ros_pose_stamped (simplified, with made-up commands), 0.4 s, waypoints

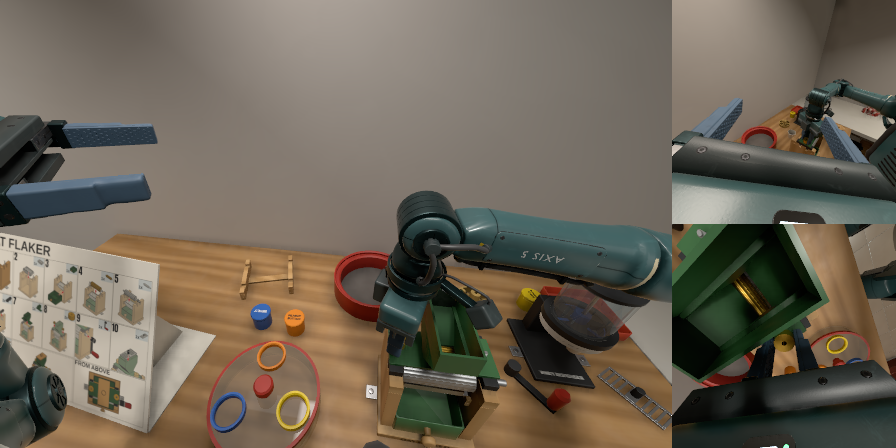R 359 -52 1070, 0 1 -100, -93 37 1, 27. L 328 232 1353, 55 -83 -7, -83 -54 -12, 110. Base. Camera 117 12 1435, 82 11 -56, 14 -99 0
right_pose: {position: {x: 0.3586, y: -0.0521, z: 1.0704}, orientation: {x: -0.561, y: 0.828, z: 0.006, w: 0.002}}
right_gripper: {position: 0.0273}
left_pose: {position: {x: 0.3278, y: 0.2322, z: 1.3528}, orientation: {x: 0.623, y: -0.383, z: 0.620, w: 0.285}}
left_gripper: {position: 0.1100}
base: {forward: 0.0000, left: 0.0000, turn_left: 0.000}

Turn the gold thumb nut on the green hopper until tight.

right_pose: {position: {x: 0.3592, y: -0.0526, z: 1.0704}, orientation: {x: -0.373, y: 0.928, z: 0.003, w: 0.001}}
right_gripper: {position: 0.0130}
left_pose: {position: {x: 0.3279, y: 0.2322, z: 1.3528}, orientation: {x: 0.623, y: -0.383, z: 0.620, w: 0.285}}
